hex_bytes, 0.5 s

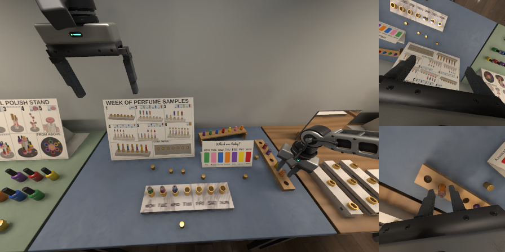R 406 495 289, 0 100 0, -74 0 67, 32. L -191 125 281, 0 100 0, -99 0 -16, 110. Base. Camera 548, 0 64 76, 100 0 0

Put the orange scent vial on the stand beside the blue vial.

8077F981B800800800FFF800800800800800800000800800800
